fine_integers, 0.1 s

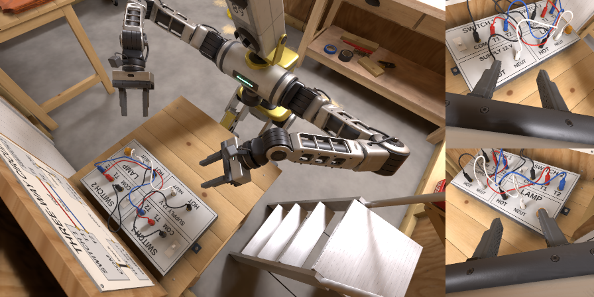R 483 -145 178, 59 53 -61, 67 -74 0, 54. L 483 158 177, 59 -53 -61, -67 -74 0, 54. Base. Camera 650 340 737, -40 -31 -86, -66 75 4
48268,-14529,17764,-23986,-9183,-11778,5369,48321,15814,17674,23977,-9162,11778,5437,0,0,0

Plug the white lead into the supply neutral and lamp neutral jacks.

done
